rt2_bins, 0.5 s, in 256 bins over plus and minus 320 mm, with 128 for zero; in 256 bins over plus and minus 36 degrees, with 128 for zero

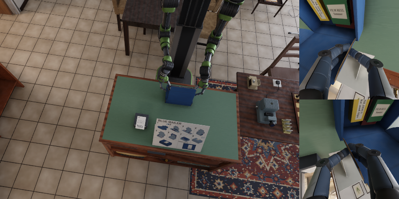R 532 -132 155, 51 41 -76, -24 91 33, 0, tips 0 -6 143, 12 5 145, -12 11 147. L 532 127 155, 51 -40 -76, 24 92 -33, 0, tips 0 7 143, 12 -4 145, -12 -10 147. Base. Camera 1424 -253 1797, -43 -1 -90, -13 99 5

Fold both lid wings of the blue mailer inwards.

0 124 134 125 162 127 88 255 128 128 128 128 128 128 128 128 128 124 122 125 95 130 171 255 128 128 128 128 128 128 128 128 128 128 128 128
